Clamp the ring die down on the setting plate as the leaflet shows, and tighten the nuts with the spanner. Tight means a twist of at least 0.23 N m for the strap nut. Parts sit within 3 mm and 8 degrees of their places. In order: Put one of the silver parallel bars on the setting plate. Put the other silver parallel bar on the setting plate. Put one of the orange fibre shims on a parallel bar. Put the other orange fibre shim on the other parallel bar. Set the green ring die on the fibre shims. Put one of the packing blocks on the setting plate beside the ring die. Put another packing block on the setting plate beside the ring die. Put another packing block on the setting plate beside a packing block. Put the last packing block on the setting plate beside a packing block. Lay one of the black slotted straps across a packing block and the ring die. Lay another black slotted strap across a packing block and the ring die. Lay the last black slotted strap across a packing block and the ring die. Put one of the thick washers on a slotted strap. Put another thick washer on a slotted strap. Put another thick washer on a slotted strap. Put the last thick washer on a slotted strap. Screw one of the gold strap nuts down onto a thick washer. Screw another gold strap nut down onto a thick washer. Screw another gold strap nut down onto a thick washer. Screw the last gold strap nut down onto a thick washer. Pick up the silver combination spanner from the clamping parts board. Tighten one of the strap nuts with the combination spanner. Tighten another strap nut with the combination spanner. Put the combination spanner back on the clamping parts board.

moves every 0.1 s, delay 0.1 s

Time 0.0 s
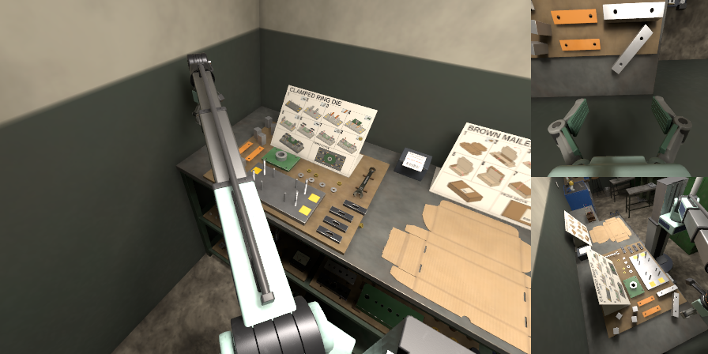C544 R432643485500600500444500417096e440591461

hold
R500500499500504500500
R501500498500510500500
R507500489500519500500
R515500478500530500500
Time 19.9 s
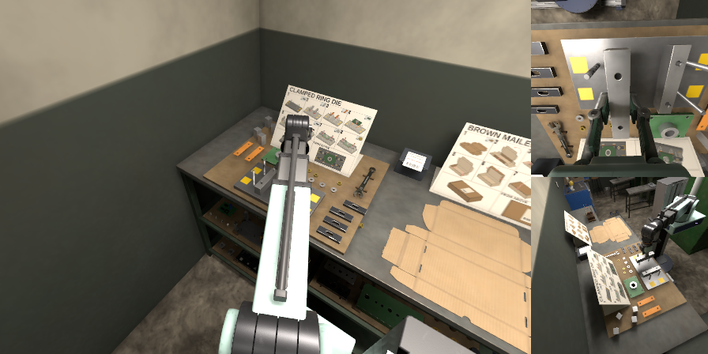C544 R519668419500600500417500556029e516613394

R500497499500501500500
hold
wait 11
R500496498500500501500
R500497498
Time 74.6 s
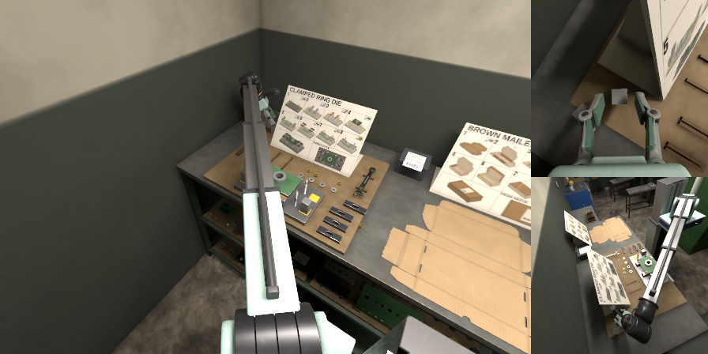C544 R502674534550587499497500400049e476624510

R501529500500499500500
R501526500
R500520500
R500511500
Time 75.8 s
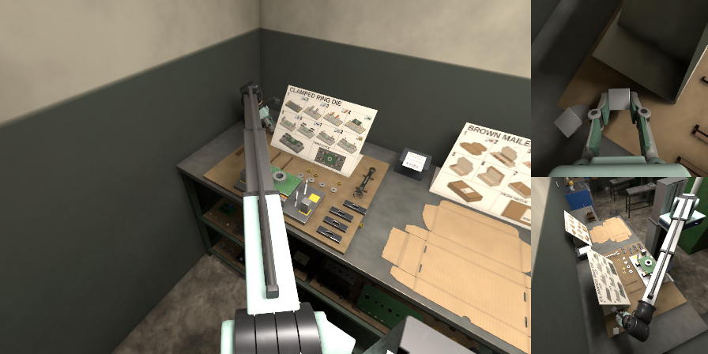C544 R503684534550586499498500400029e477634510

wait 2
R499490499500501500500
R497481494500502501500
R491472478501504501500
R483470459501506501500
R478472445500507500500
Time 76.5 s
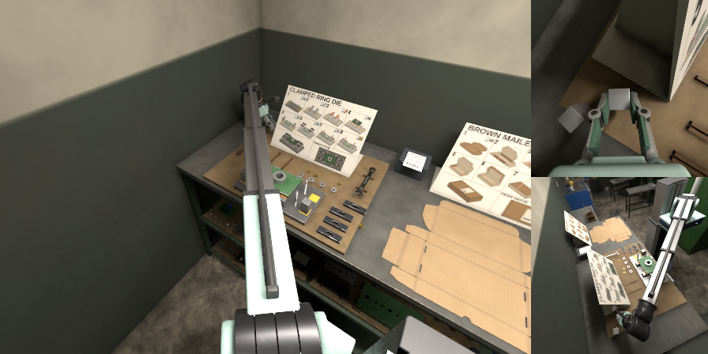C544 R508680537549587497495500400029e482629513

R478476438500509500500
R488481434500510501500
R498485432500510501500
R511488432500510501500
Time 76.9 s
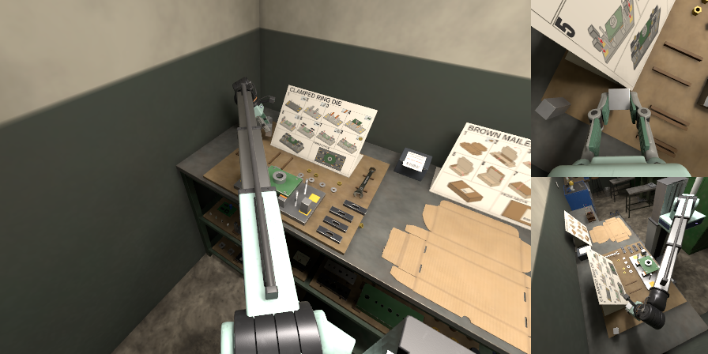C544 R501672518548587493485501401029e477622496

R521492433499509500500
R529494435499509500500
R534496437499508500500
R538497440500507500500
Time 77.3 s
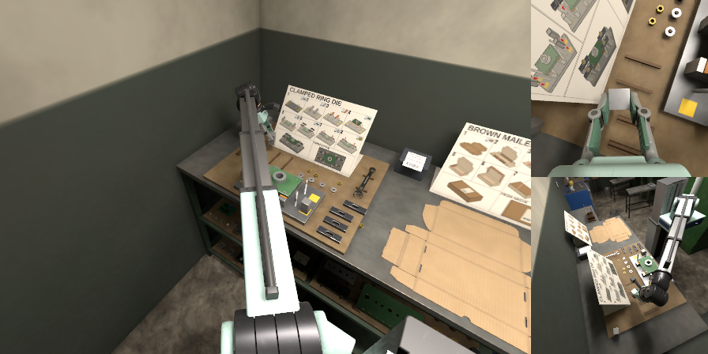C544 R507669495547588488475500403029e483619477

R541498442500507500500
R542498443500507500500
R544499443500508500500
R544499444499508499500
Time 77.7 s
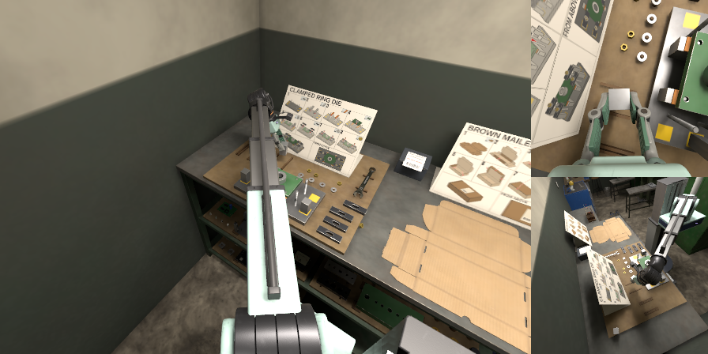C544 R515669470545588485468500405029e490620454

R544499444499508499500
R544499444499508499500
R543499444500507499500
R543499443500507499500
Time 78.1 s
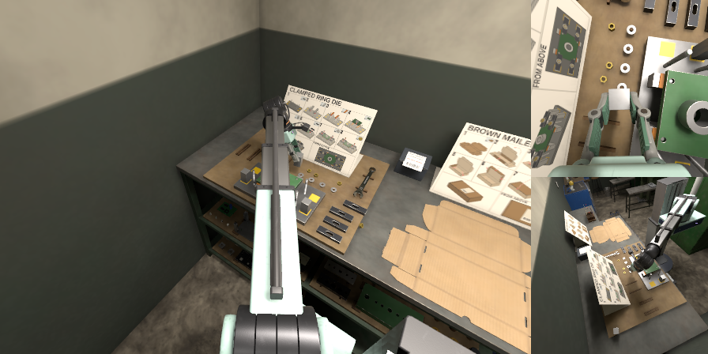C544 R535668457544588480458500409029e509619443

R540500442500507499500
R531502439499508499500
R519504438499509499500
R502508444499509499500
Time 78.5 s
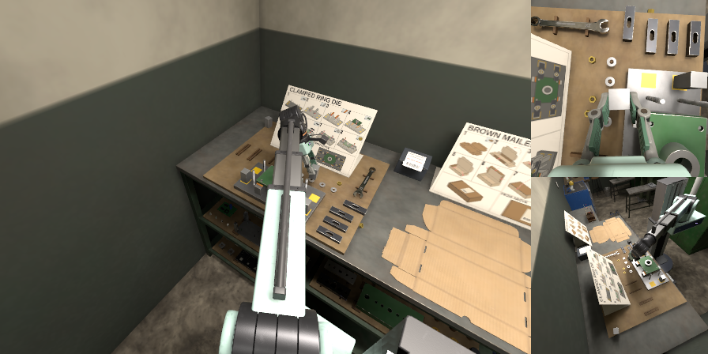C544 R543669432543587477452500412029e516621421

R490512455499507499500
R488514472499505499500
R491514486
R496509495
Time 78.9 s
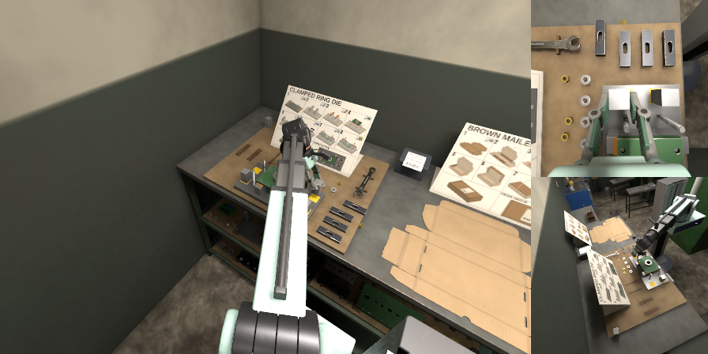C544 R543673416542587473445500417029e516624407

R499504499
hold
hold
hold
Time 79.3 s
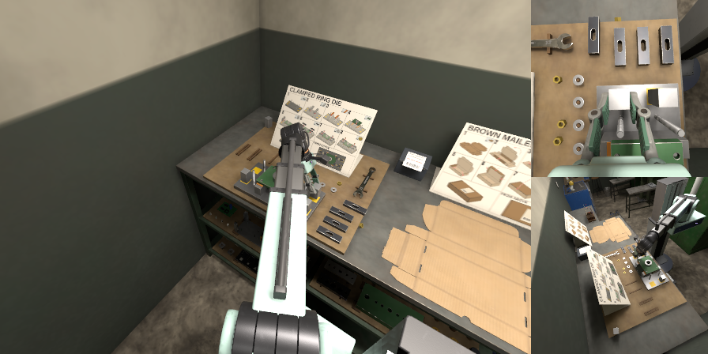C544 R542676415541587472444500417029e515626406

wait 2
R499503500499500499500
R499507500
R499509500
R499508500500501499500
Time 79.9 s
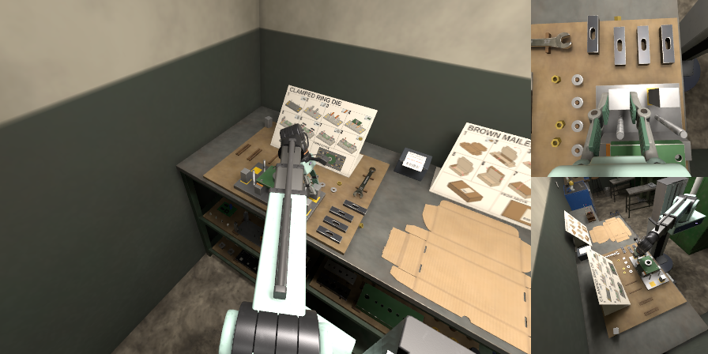C544 R542677415542586471444500417029e515628407

hold
hold
hold
hold
R501500500500500500510
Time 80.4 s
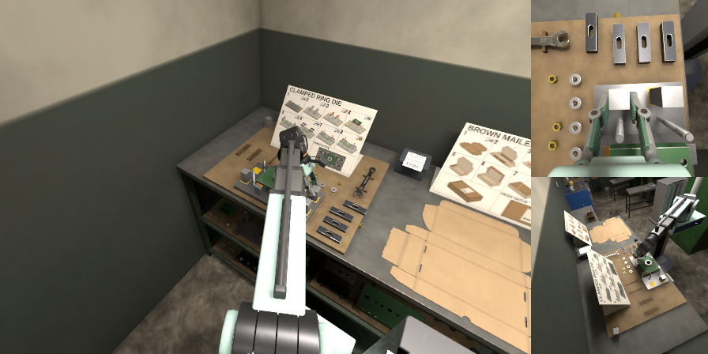C544 R541679415542586471443500418029e514630407

hold
hold
hold
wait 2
R499490500
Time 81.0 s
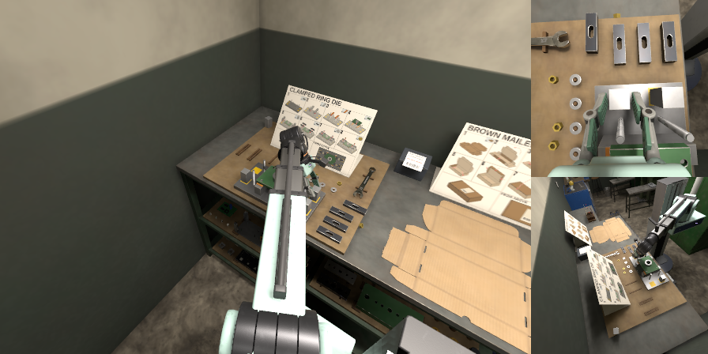C544 R542679415542586471443500418039e515630407

R498478502500498500510
R489466511500491502500
R479462522500484505500
R466468535501481506500
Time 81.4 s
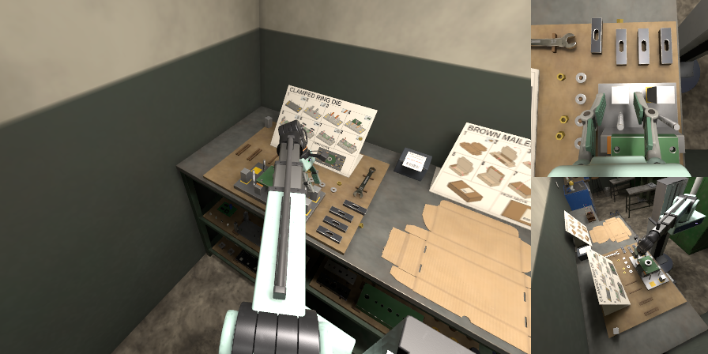C544 R540672417543586473447500415050e514625407

R457478544501482505500
R452488550501484504500
R450494552501485503500
R451497554501483503500
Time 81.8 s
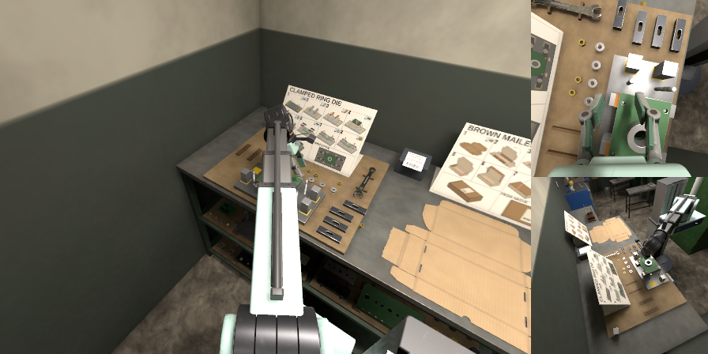C544 R526664431542589483466498406049e503616415

R453499555501481504500
R458500559501480503500
R464500563501480503500
R471501567502480502500
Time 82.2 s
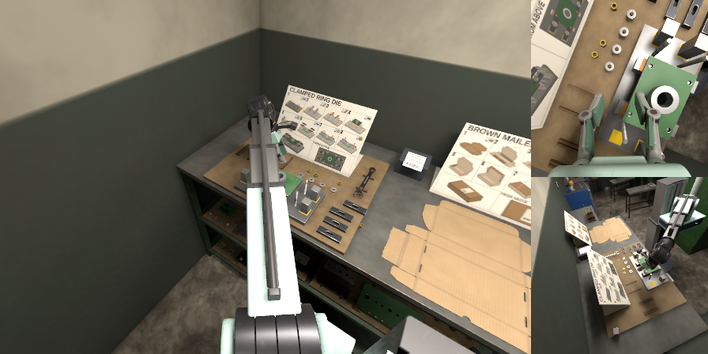C544 R511664450542591493487498401049e490614428

R477501569502481502500
R481501571502482501500
R485501572502484500500
R488501572501485500500
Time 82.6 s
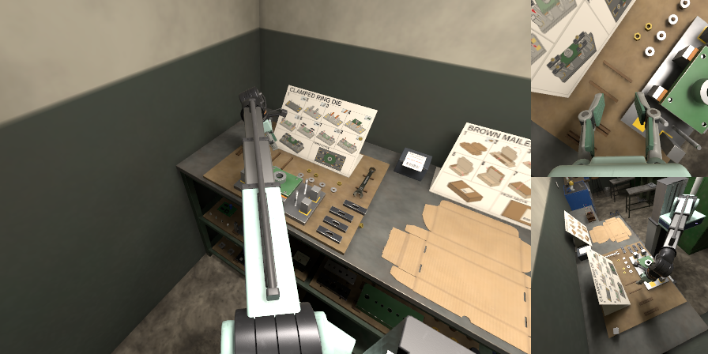C544 R503664473541591503508499400049e483614444

R491501572501485500500
R493502573501485500500
R495502573502484499500
R495502573502484498500
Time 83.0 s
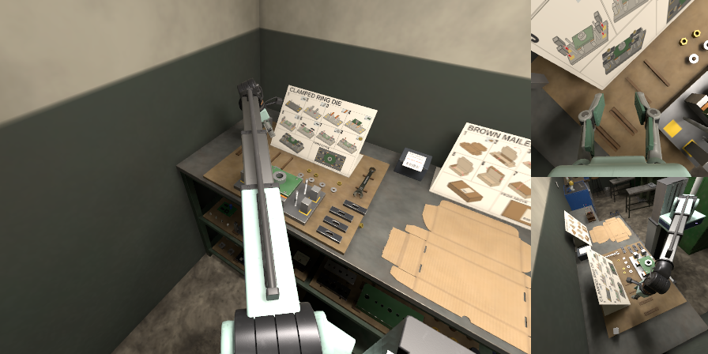C544 R499665497540591510525500403049e479614464

R496502573502483498500
R495501573502483498500
R495502573502483497500
R495503572502484497500
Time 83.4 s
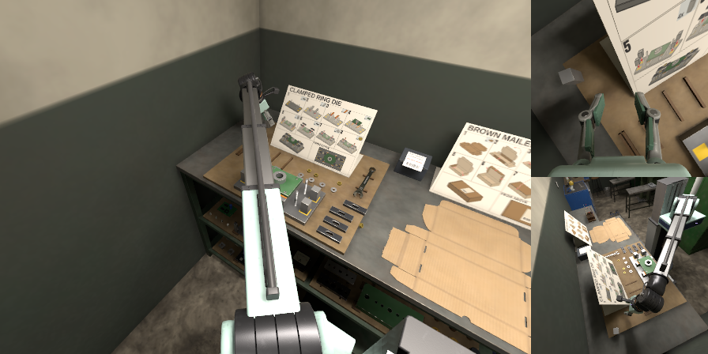C544 R498665522539590520543501410049e478615483

R495505570502485497500
R496510562502485497500
R497515551502485496500
R498517533502488497500
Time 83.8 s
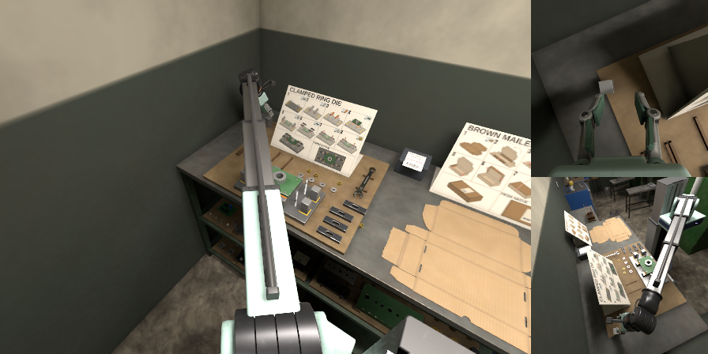C544 R496668544538588528559500419049e477617502

R499516518502492498500
R499511506501495499500
hold
hold
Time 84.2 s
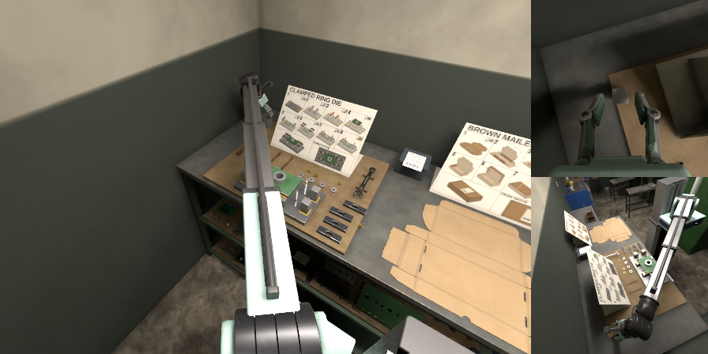C544 R496672551537587533566500425049e477623507

R500500500
hold
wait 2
R501508501
R502516501501500500500
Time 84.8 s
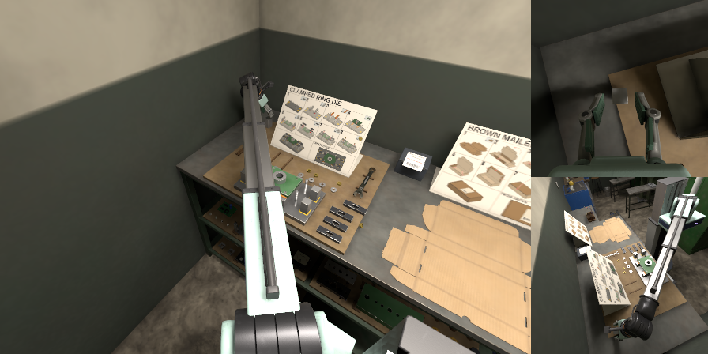C544 R495673551537587533567500425050e477623507

R503525501
R502529500
R501526500
R500521500
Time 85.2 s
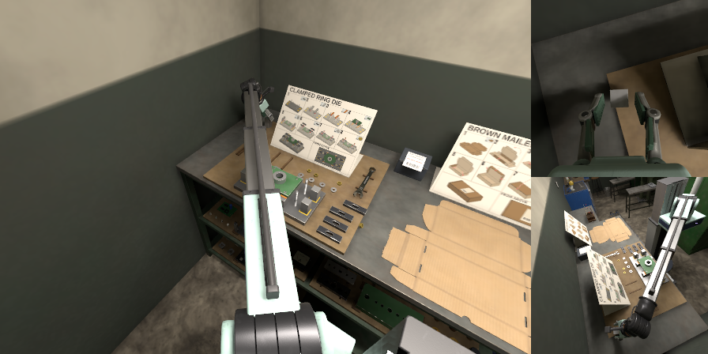C544 R496680551537586534567500425049e477630507

R500512500
hold
hold
R500500500500499500469
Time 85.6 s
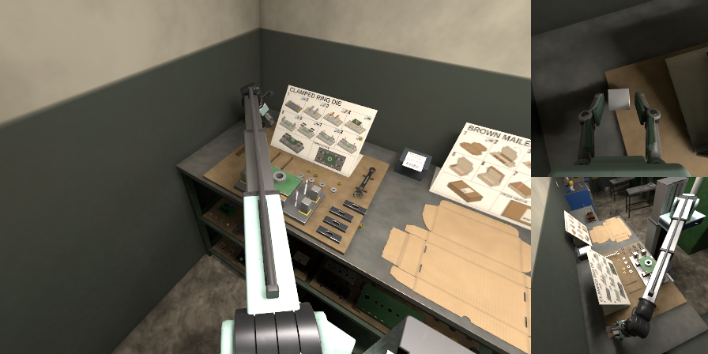C544 R496685551537586534567501425050e478634507

R500500500
hold
hold
hold
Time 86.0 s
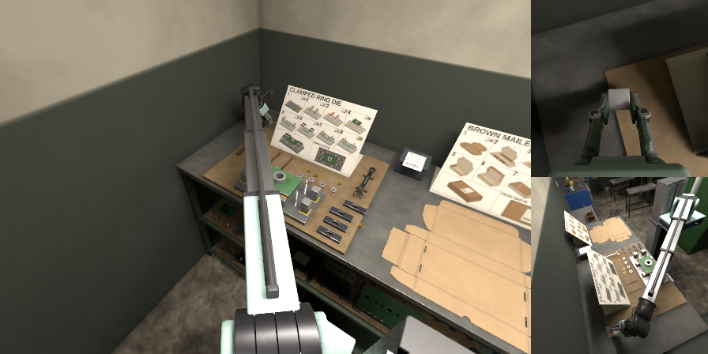C544 R496684551537586534567500426029e478634507

hold
R500492500500501500500
R499485497499504501500
R497479481499512503500
R494479461498519505500
R491483445498523506500
